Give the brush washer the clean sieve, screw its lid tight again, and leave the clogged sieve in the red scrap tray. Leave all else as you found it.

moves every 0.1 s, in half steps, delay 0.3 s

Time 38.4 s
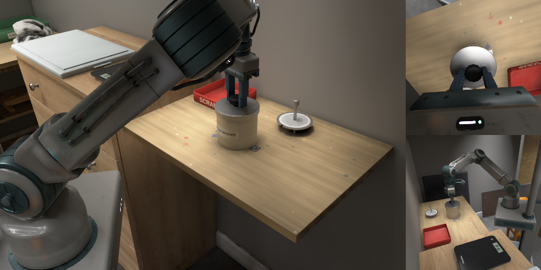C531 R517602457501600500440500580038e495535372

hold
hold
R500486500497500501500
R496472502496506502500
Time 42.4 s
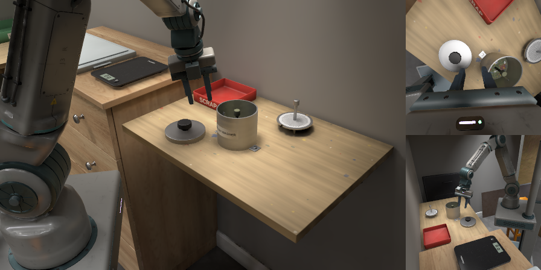C531 R496601463516598513599484496037e455504386

R556502474532570501500
R553510474531564503500
R538512481523546500500
R518508490512522500500
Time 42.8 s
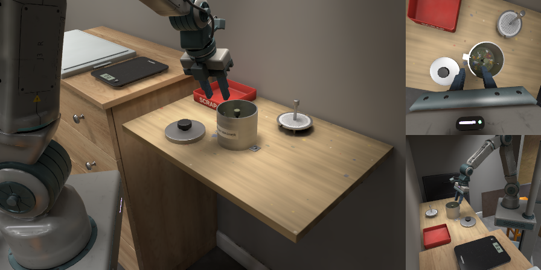C531 R508598457527594522581490443037e445501384

hold
hold
hold
R507524507
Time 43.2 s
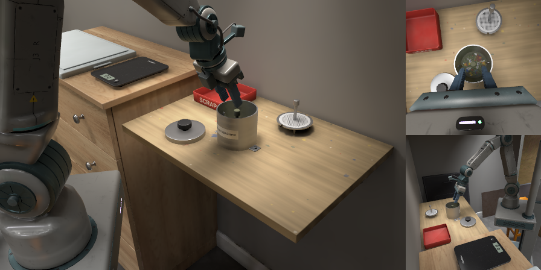C531 R514600454534590527563500422037e444501384

R517546515e552518511
R522556518e559522515
R518546513e546518517
R510534511
R507522507500500500463
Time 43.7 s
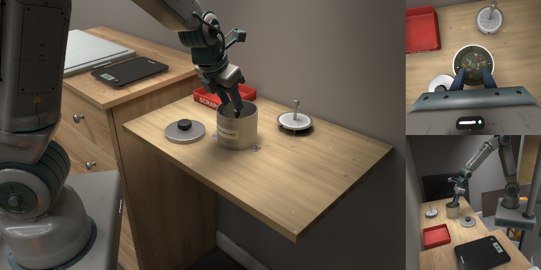C531 R516604456533590527563500422037e449502385

R505512503
hold
hold
R500496500
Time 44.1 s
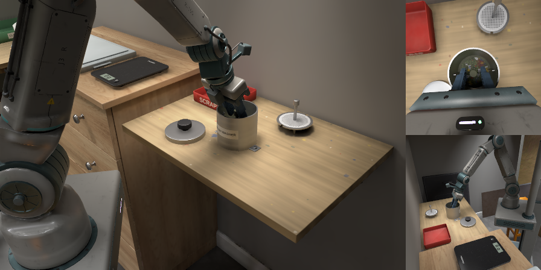C531 R519612458533590527563500422017e457505388

R500470500
R502436501
R501412498
R501402498
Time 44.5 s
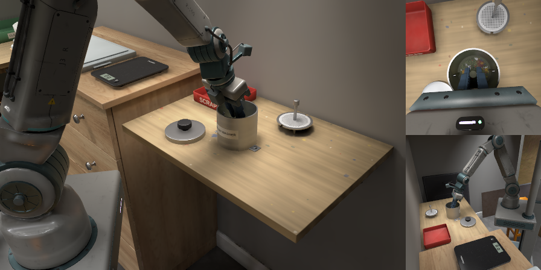C531 R519612458533590527563500422015e457505388

R501400503
R499404513
R498432548500496500500
R496460587500490500500
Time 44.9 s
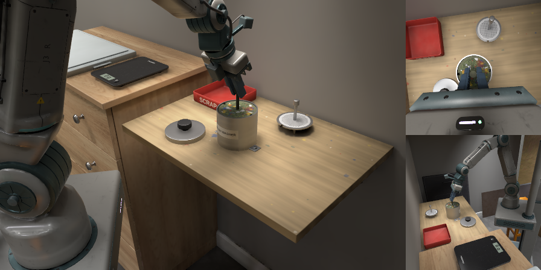C531 R519594458533590527563500422015e449502384

R494490612500486500500
R492504620500486500500
R490518619501488498500
R491530617501488498500e565546566
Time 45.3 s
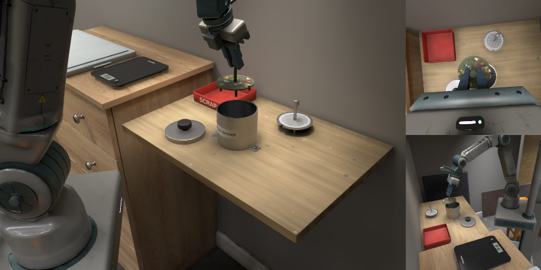C531 R518581470532591528566500425015e449502385

R492540608501488498500
R493550599500488500500
R493558592500490500500
R493564583503490499500
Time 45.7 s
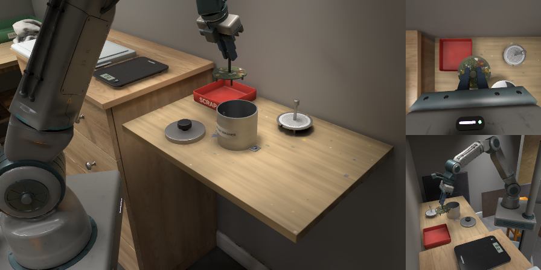C531 R517585495529590531573500432015e463510398

R494560571503492499500
R496548556501494498500
R499526532500496500500
R501508510
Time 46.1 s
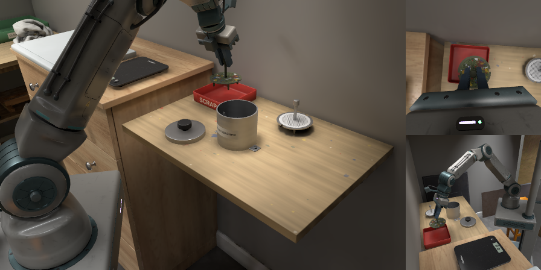C531 R516598514527590533578500437015e472521413

hold
hold
R501500498
hold
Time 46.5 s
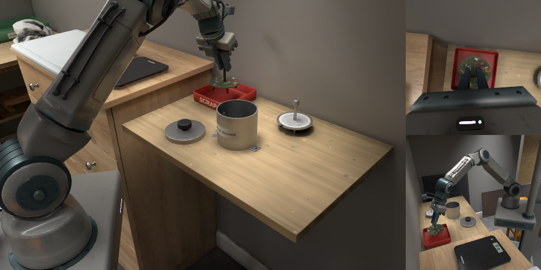C531 R515602520526590534579500439015e474527420

R499510497
R497530501
R497540501
R498536499
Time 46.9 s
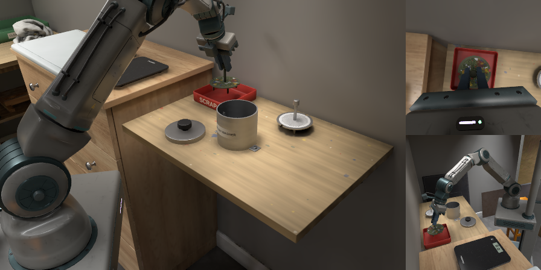C531 R516603519526590534579500439015e474527419

R499526497
R501520498
R500514500
hold
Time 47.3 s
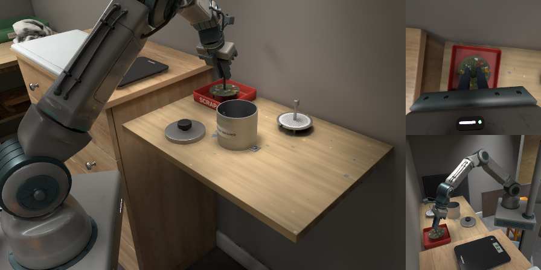C531 R515610519526590534579500439015e475528421

hold
R500506500
hold
R500500500500500500500 B500500500
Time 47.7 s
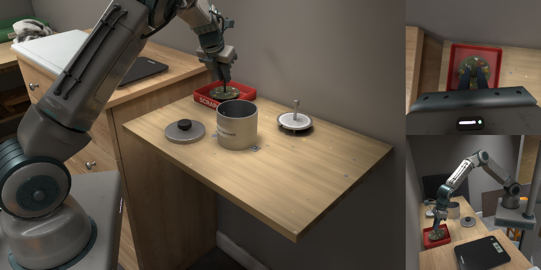C531 R515612519526590534579500439015e475529421

hold
hold
hold
R500500500500500500523
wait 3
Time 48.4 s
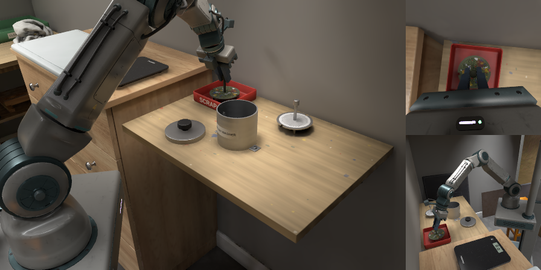C531 R515612520526590534579500439015e475529421

R496490495
R489466484500498500500
R491440469499496502500
R504430451499492502500
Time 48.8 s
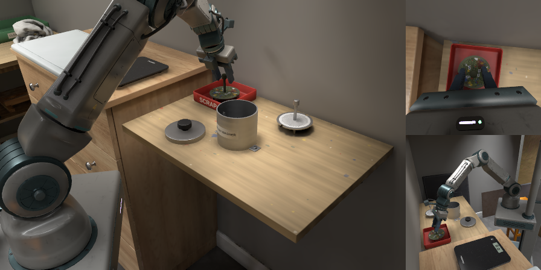C531 R515612520526590534579500439038e475529421

R530436436499486502500
R558452421499482502500
R581464411500478500500
R588474406500476500500
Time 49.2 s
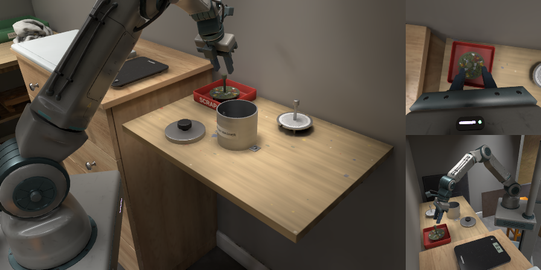C531 R515600512525590535582500443038e473523414

R588482406500476500500
R588496406500478500500e549526424
R588510406500478500500
R587526408502480501500
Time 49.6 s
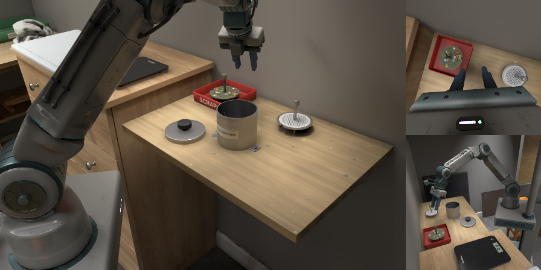C531 R531593493519591538590500456038e479521398

R580534416502482501500
R565536429500486500500
R545530450501490498500
R522516476
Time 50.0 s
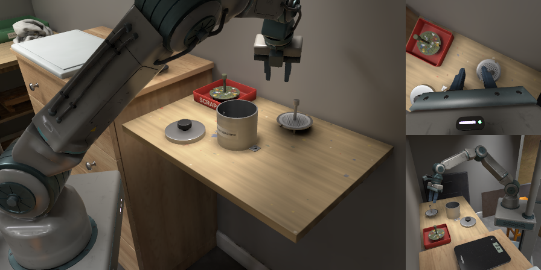C531 R549596474512591541595500470038e489527383

R507504493
hold
hold
hold
